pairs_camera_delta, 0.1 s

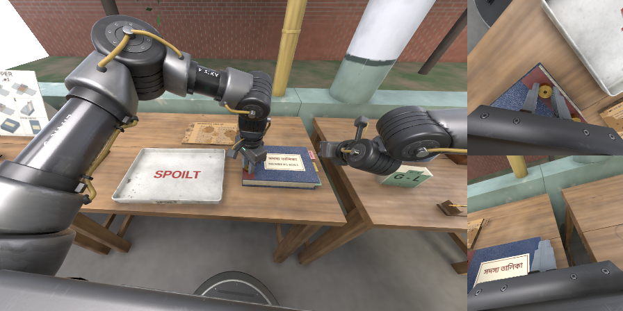R 327 -34 562, 4 -18 98, 100 4 -4, 0. L 53 44 571, 0 70 72, -56 -60 58, 25. Base. Head 6 46. Camera 502, 0 -70 -72

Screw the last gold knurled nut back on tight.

R: position x=+0 y=+0 z=+0 | L: position x=+0 y=+0 z=+0 rotation rx=+0.0 ry=+21.6 rz=+22.2 grip=-25 | base forward=+0 left=+0 turn_left=+0.0
